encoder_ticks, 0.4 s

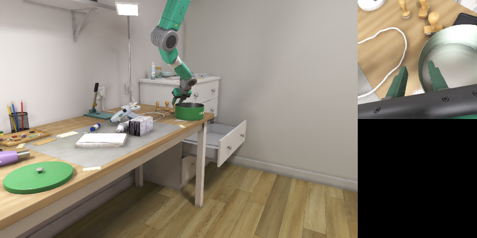R joints 59 -28 -47 77 27 -49 89, 309 261 857, 35 56 -75, 85 -53 0, 40. Torso joints 561. Base. Camera -1084 -506 1143, 85 46 -24, 48 -88 2
2715,1735,1512,2927,2355,1491,3060,40,561,0,0,2048

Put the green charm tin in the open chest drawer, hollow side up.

2742,1800,1456,2818,2411,1523,3021,40,561,0,0,2048
